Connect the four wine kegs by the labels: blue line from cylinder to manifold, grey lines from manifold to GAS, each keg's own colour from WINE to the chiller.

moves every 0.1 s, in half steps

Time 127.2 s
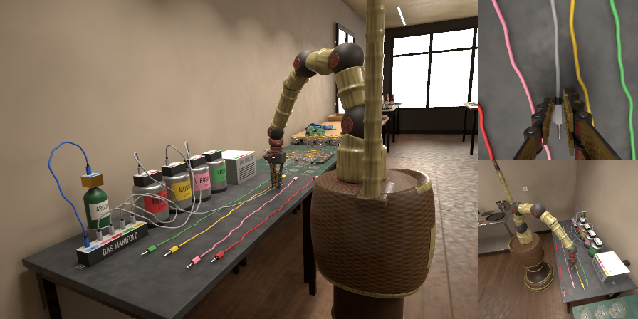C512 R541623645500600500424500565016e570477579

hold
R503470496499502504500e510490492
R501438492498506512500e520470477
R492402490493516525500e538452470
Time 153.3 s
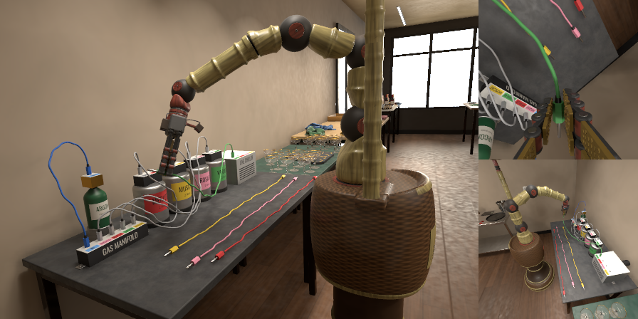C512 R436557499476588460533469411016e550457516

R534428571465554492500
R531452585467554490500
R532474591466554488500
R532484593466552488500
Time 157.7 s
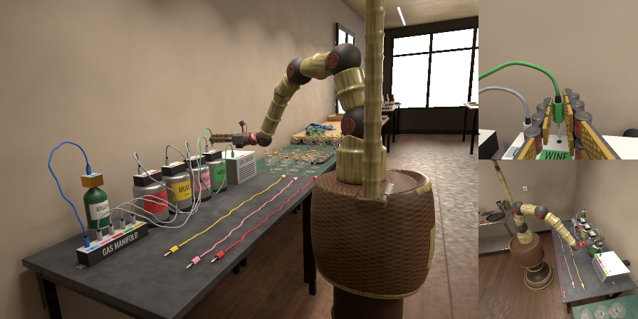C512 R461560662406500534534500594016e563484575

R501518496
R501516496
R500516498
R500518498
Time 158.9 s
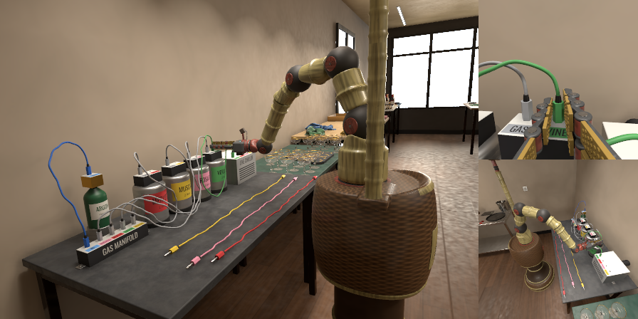C512 R461569661406500534534499594016e560492579

R503558492
R503540494491500492500
R503518496495500495500
R503506496496500497500
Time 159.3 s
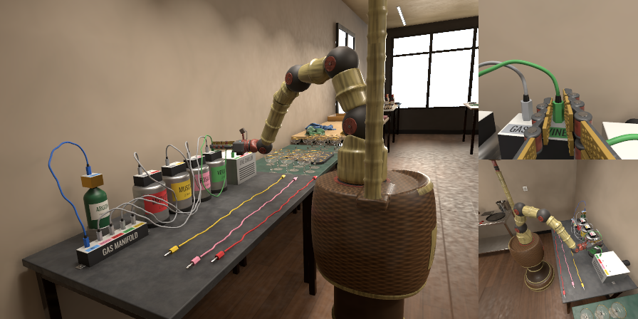C512 R461569661406500533533499594016e560491579

R502498498498500500510
R502496498498500500508
hold
hold
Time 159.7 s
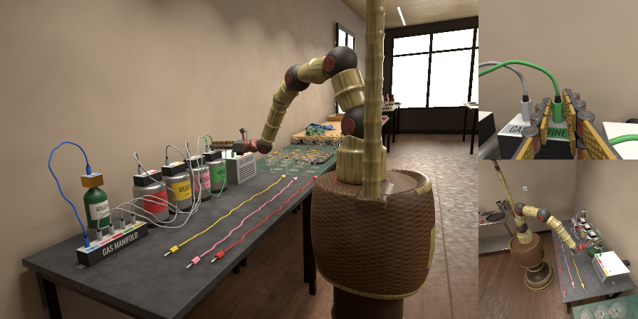C512 R461569662406500533533500594023e561490578

hold
hold
hold
hold
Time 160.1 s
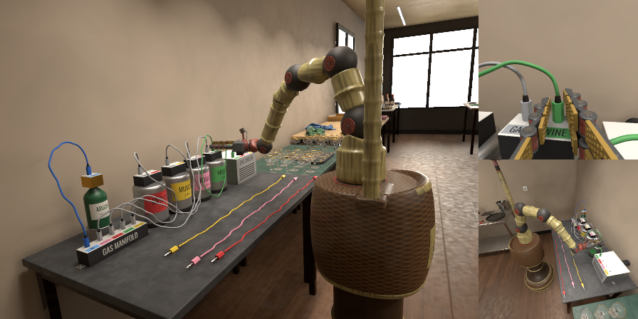C512 R461569662406500533533500594023e561490578

hold
R531492487496504497500
R563488475492508497500
R596482463489510494500e548450460
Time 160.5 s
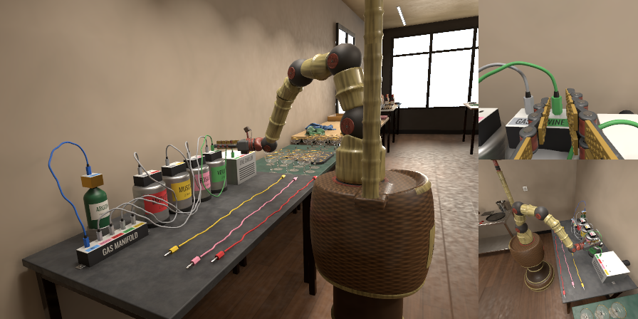C512 R470568659407503537537503593024e564485575

R614482456487510492504e558446448
R619478448492506486500
R616480442500500480500
R603478425509490475500
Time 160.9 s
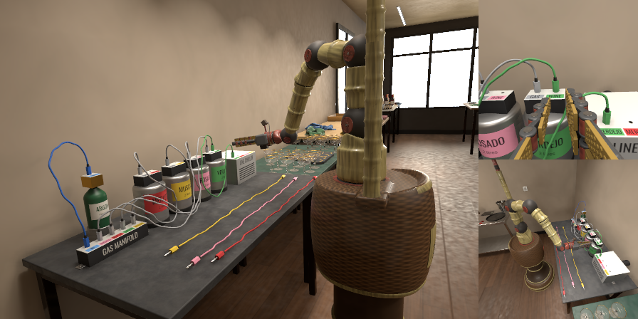C512 R494564647410515540541501591024e578471563

R584472405515480472500
R557468386521470471500
R533466376525464472500
R509466370529458475500
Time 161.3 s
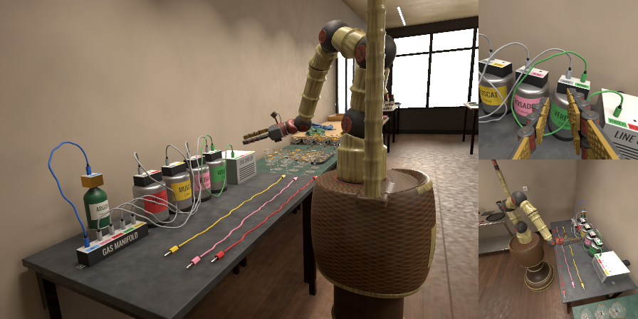C512 R505558623407528525519480596028e588457547

R494464367531452475500
R487464368535448476500
R487466372538448479500
R486470376540448483500
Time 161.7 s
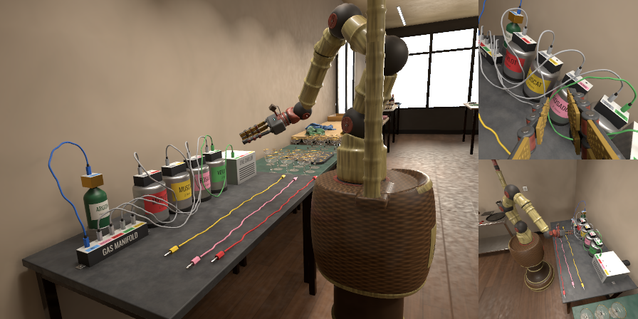C512 R503551596409541501481455587028e592448530

R485472379539446485500
R486476386539446485500
R485480390537446486500
R483484393537444488500e515492462
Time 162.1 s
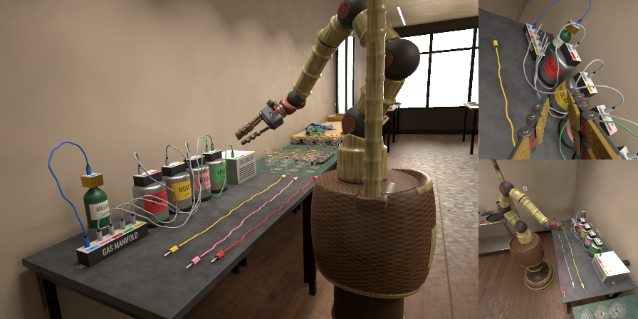C512 R499547572417552481448438558028e596444517

R480488397538444491500
R479492403538442495500
R479494405536442494500
R478498407533442496500
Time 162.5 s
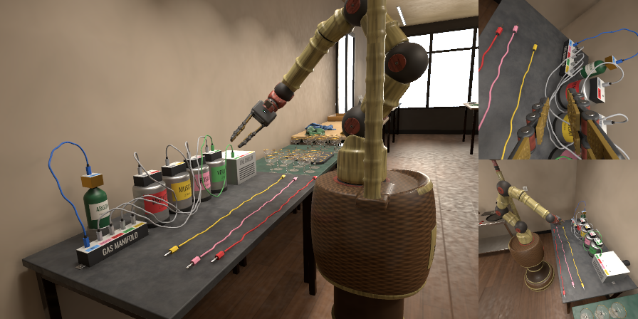C512 R495547551431564466429431514028e599443511

R478500409533442498500
R475504412533442500500
R473508414531442499500
R473512414531440499500
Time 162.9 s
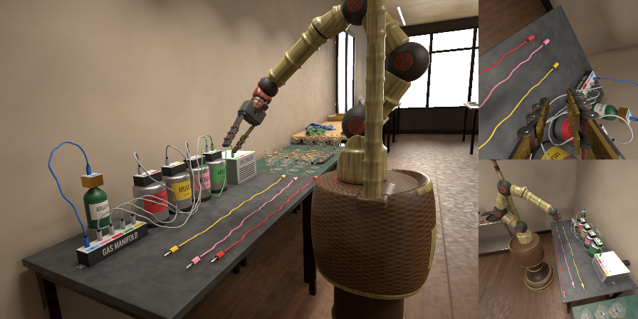C512 R489549533448574457432434468028e598442512

R473514416530440501500
R470514419530440503500
R468516419528440505500
R468520419528440505500
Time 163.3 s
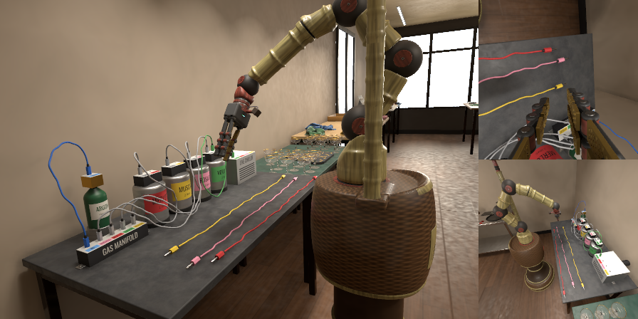C512 R482553516467583456456445429028e590442514

R466524421527442507500
R463526422527442509500
R463528422525442509500
R465532423525440509500
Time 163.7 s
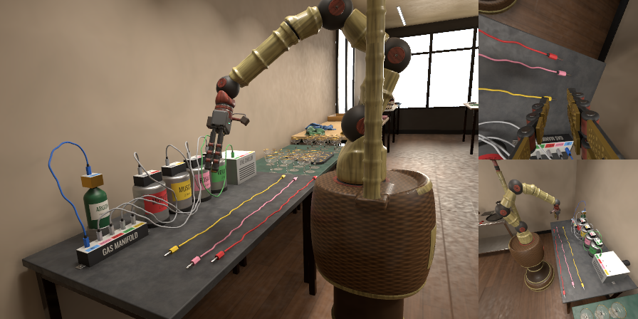C512 R474560499481591462494460408028e579444514

R463538422526440511500
R465546425526442511500
R466554427525442509500
R470568432525442507500
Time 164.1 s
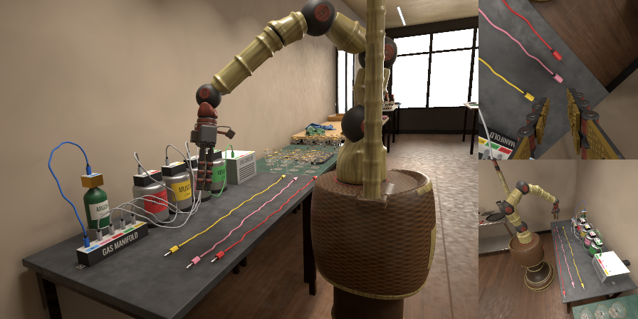C512 R466571483490596474537480409028e564448509

R473580438525440507500
R477592449523440506500
R481600460524442504500
R489606474524444502500
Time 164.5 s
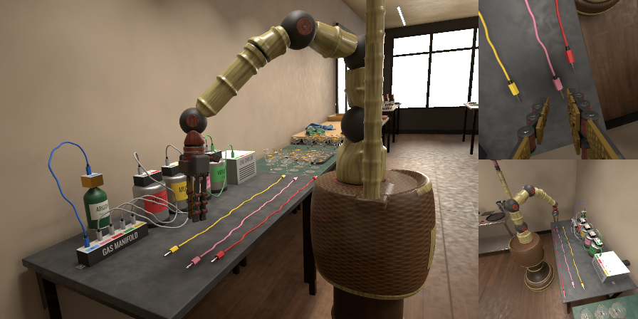C512 R460592473496599489573496432028e547458500

R493604482522448502500
R499586492516462501500
R502566498510478500500
R504548503504490499500
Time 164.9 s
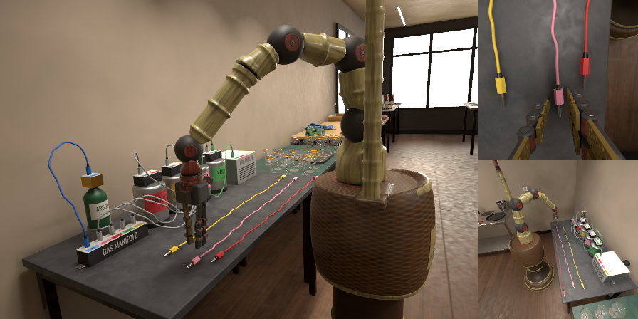C512 R459610471499600500588501452028e537469493

R504536503503496496500
R504518503
R502504500
hold
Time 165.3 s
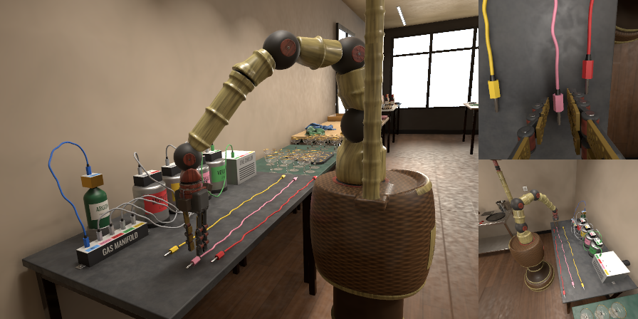C512 R460614471500600500588500453028e534473492

hold
hold
R502518502
R502538502
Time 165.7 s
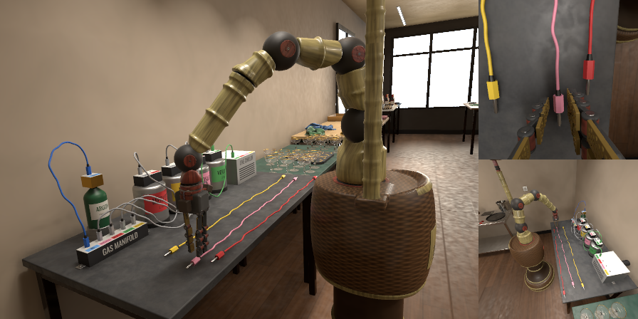C512 R460617471500600500588500453028e533473492

R502542500
R502526500
R504512501
R504504501
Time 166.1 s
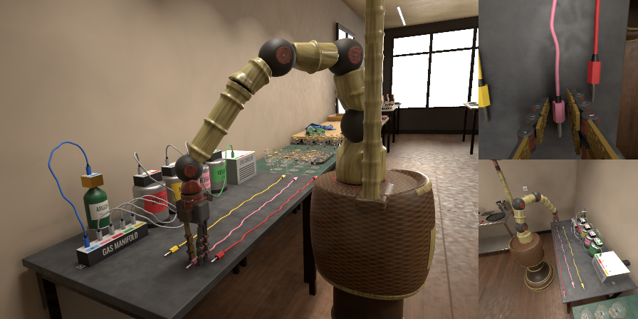C512 R459623471500600500588500453028e530477491

hold
hold
R502498500500498500472
hold
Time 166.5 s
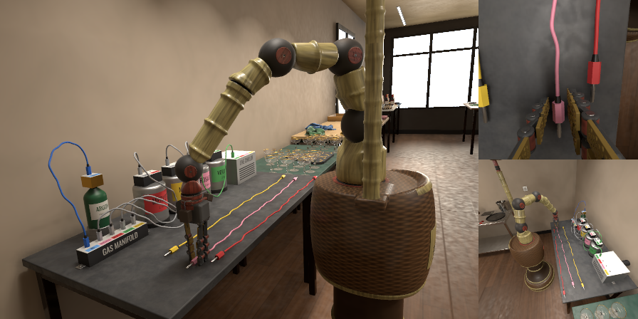C512 R459623471501600500588500453028e530478491

hold
Re508516503
hold
hold
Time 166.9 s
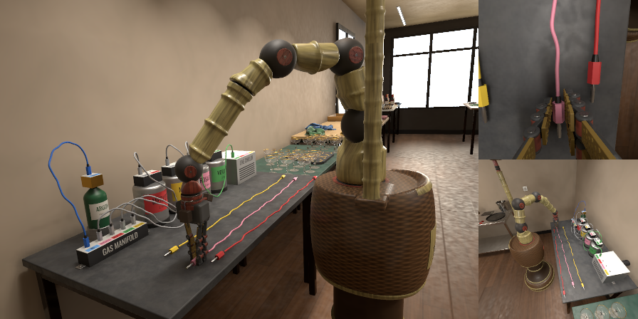C512 R459623471500600500589500453017e531479491

Re502510502
hold
hold
hold
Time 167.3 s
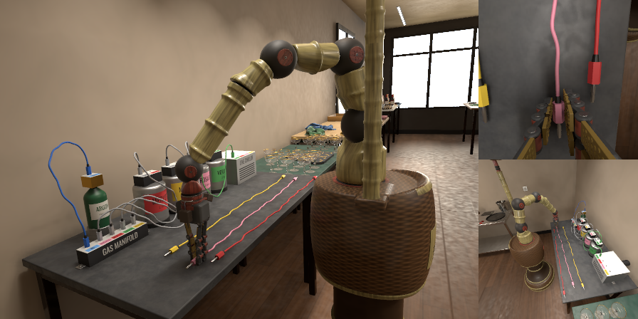C512 R459623471500600500589500453016e531479491

hold
hold
R504468499502500500500
R509436497506498501500
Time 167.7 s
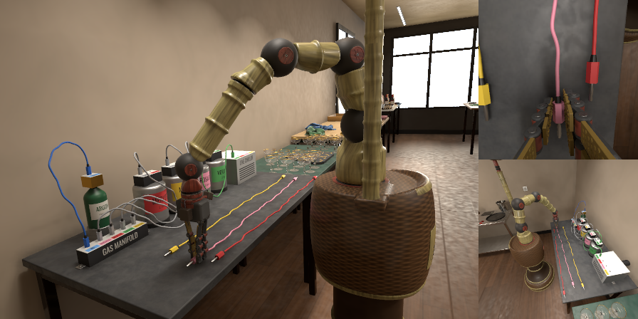C512 R460619471500600501589501454016e532478491

R511400496516492503500
R517382497526486501500
R514370501531484499500e542452481
R512370512533484500500e543456485
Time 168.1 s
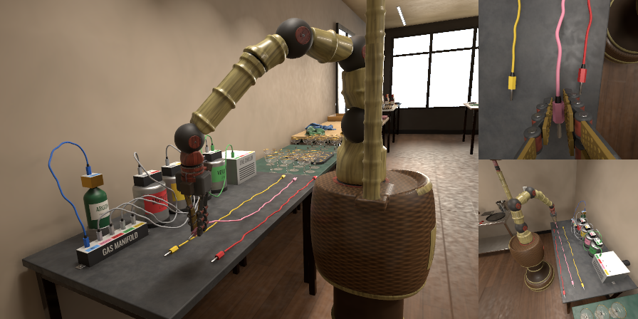C512 R462595471497598519593509464016e542466489

R511376539532484502500e539460497
R509384565532484502500
R510408593533484500500
R506428613535484500500
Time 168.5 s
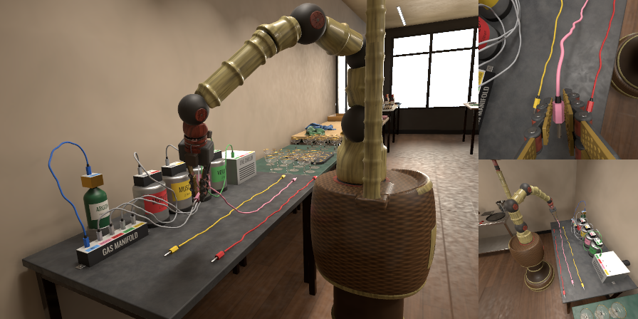C512 R464573486493592539596517478016e552456491

R504446625534484502500
R501452628534484502500
R503456629536484502500
R503458629536484502500
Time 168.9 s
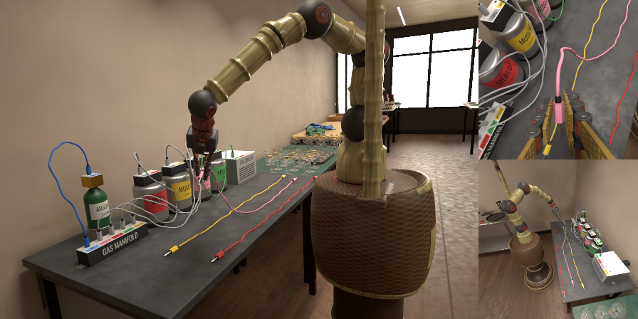C512 R464564513485580558597522494016e558452497

R505458631534484502500
R503456631534484502500
R503456631534484502500
R503456629534484502500
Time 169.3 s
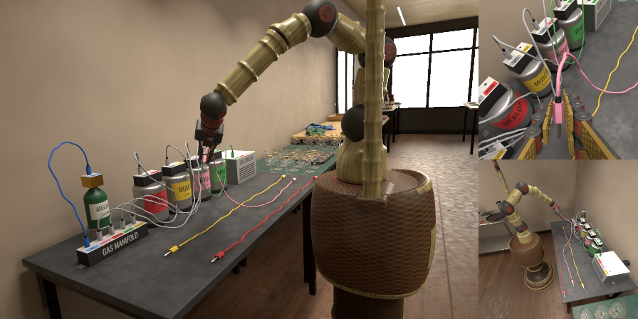C512 R464555540476564573597523511016e564450503

R503456629534484504500
R503456629534484504500
R505456629534484502500
R503456629534484502500
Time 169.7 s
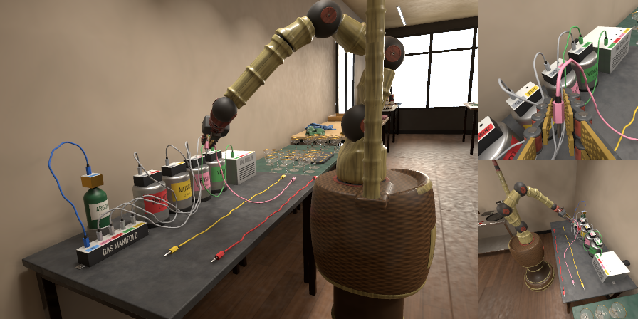C512 R464547567466546582594520528016e569450509

R497460628534484502500
R493464629534484502500
R481468629534482502500
R469476626532482504500
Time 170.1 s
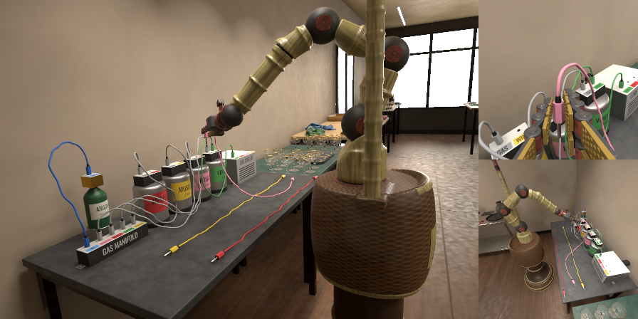C512 R460540594455525586589513543016e570454516

R456486622532484504500
R444494616534484502500
R435504610534482502500
R434516604530484503500
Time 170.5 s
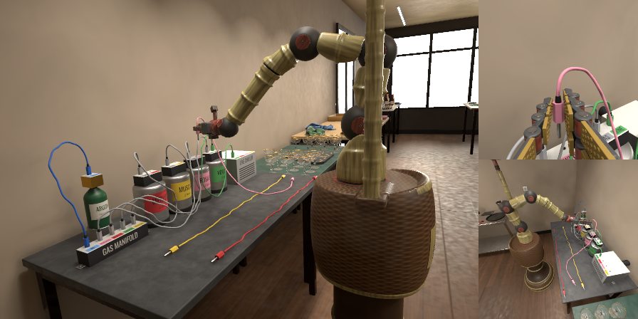C512 R446540618445505583583503555016e559465527

R451542579518490501500
R471566550
R490564523502498500500
R501552506
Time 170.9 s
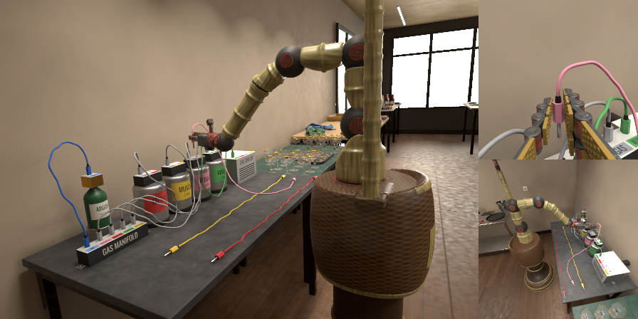C512 R440552628442500582582500558016e548477537

R506536501
R504526501
R502514502
hold
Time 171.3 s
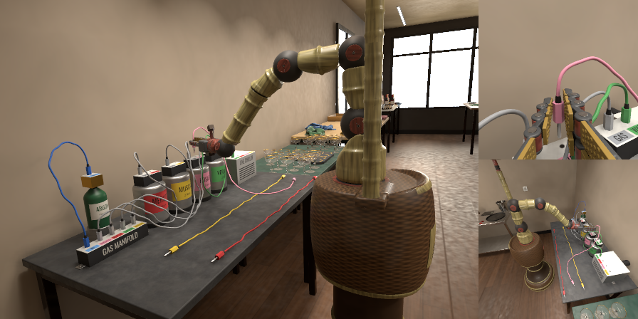C512 R440557628442500582582500558016e545481538

hold
hold
hold
hold
R506508503
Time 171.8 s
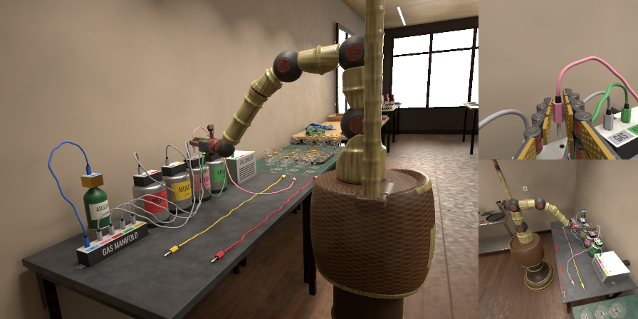C512 R440557628442500582582500558016e545481538

R509516504
R509522504
R506518501
R504518501
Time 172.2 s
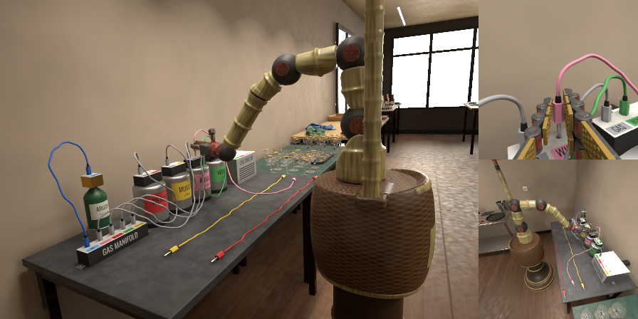C512 R441562628442500581581500558016e544484539

R502518498
R502522500
R504524501
R504536501496500497500
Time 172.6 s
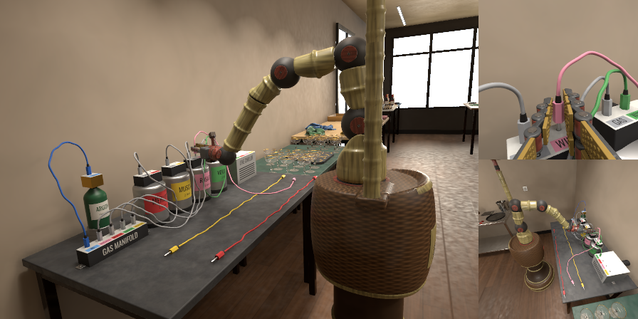C512 R441565628442499581581500558016e543486540

R506544499495500495500
R506552499491500492500
R508562499
R510572500488498490500
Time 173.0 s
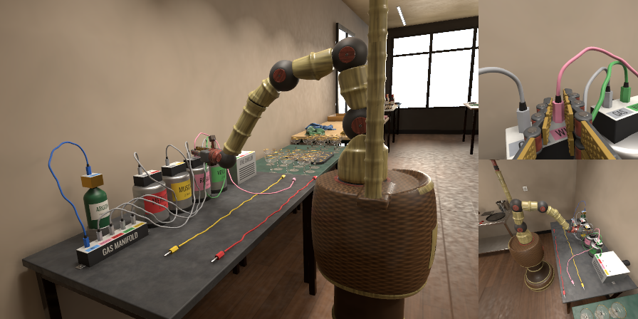C512 R441569628442499582582499558016e540489541

R510560500488500490500
R511562498
R510558500
R508540499491500494500
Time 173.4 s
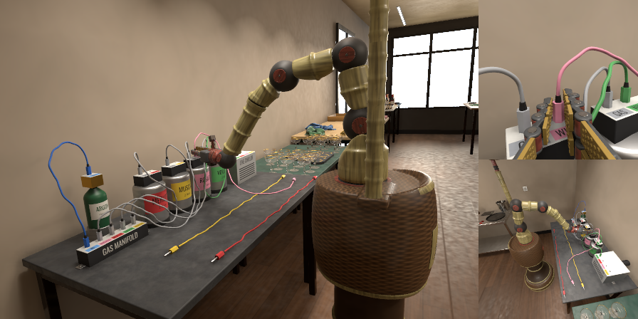C512 R441569628442499582582499558016e540490541

R506518501494500497500
R504506501496500499500
R504498503498500502510
R504496503498500502508
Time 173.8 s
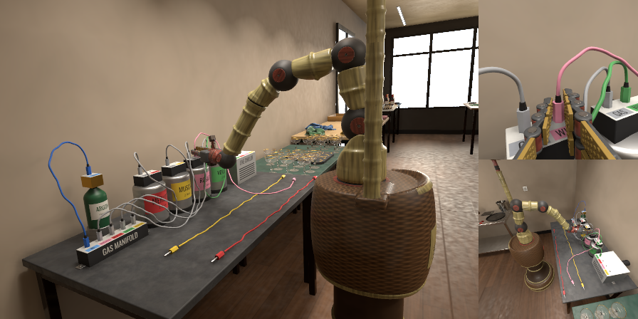C512 R441569628442499582582499558016e541489541

hold
hold
hold
hold
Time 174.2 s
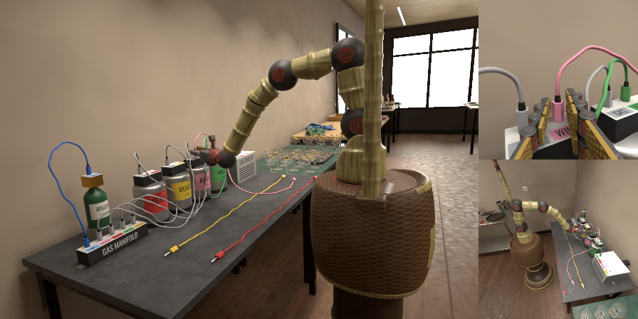C512 R441569628442500582582500558024e541488541

hold
R504494499
hold
hold
hold
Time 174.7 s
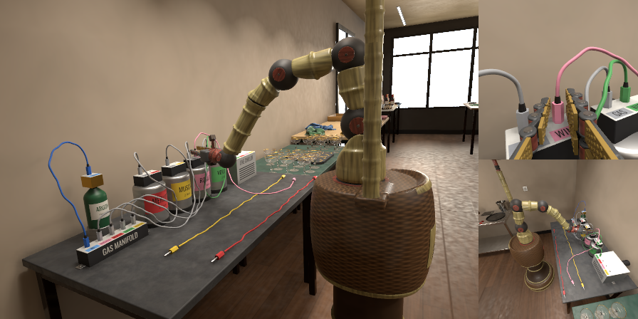C512 R441568628442500582582500558024e541488540

R518494477
R539490450e523486472
R559482421
R570480405500500500504
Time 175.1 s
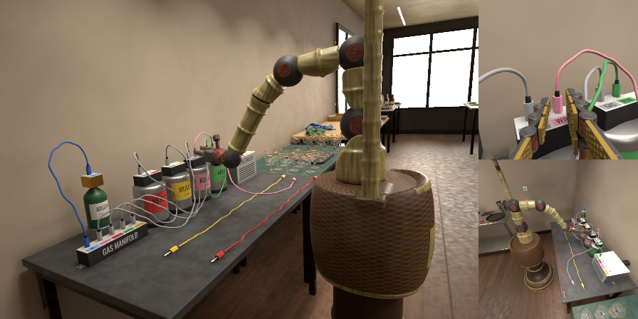C512 R448567618442500582582500558024e547484535

R574482394492506501500
R573484389480512500500
R563486385470518499500
R554490380462520497500
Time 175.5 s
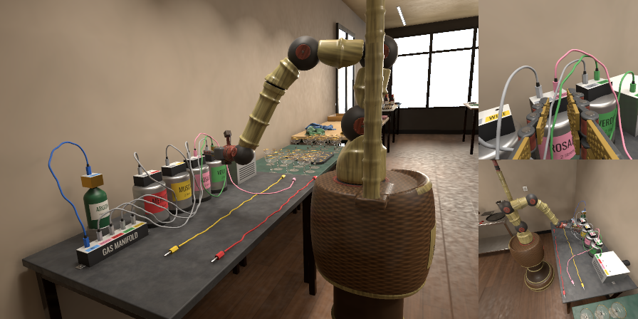C512 R463564595448511585585507551028e558471521

R541496373458522498500
R530498369456524498500
R516504365456524498500
R505506363456524498500
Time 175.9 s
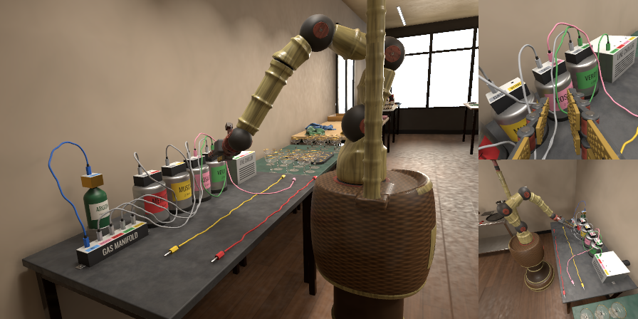C512 R470564567462538584593519533028e564459510

R494508363456524496500
R486508363456522496500
R476508365456522498500
R465508370456522498500
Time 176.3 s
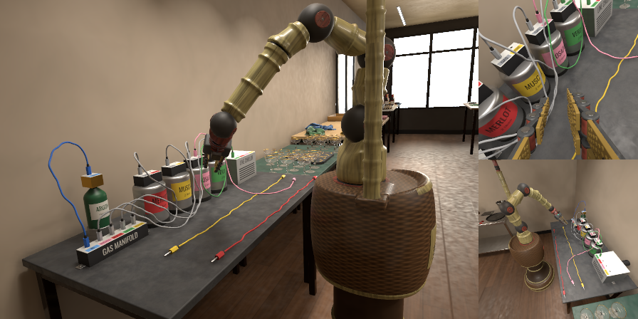C512 R467567539477563574597524510028e560453502

R450508373454522498500
R439508377454522498500
R428512383456522498500
R422520390456522498500
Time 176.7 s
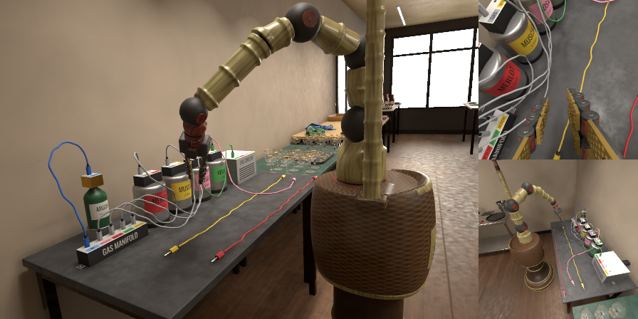C512 R455570513489584554597521487028e548454497

R426546403456522498500
R436572417453522500500
R454600439453522500500
R467612457455522500500
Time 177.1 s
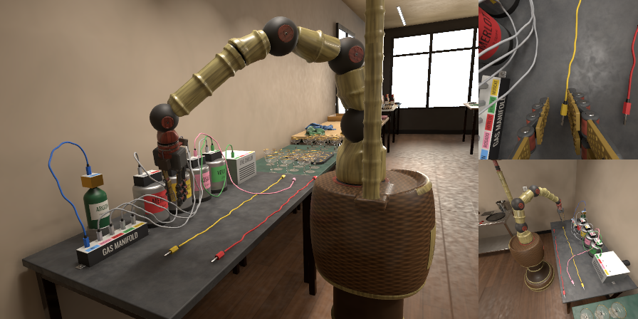C512 R441585495498596526593511465028e532464496

R482614474459520501500
R490602486465518502500
R497580495475512502500
R500558500487506502500
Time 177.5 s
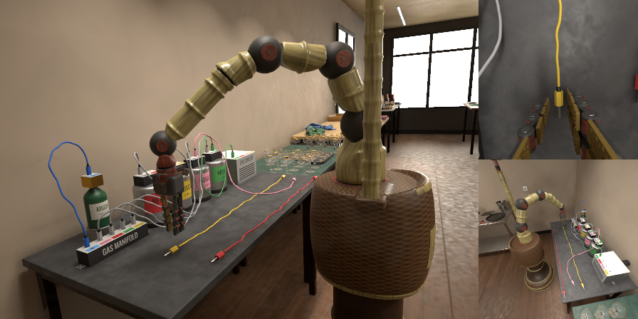C512 R439608491501600503588500452028e522475500

R500538498493502503500
R502524500
R502510500
hold
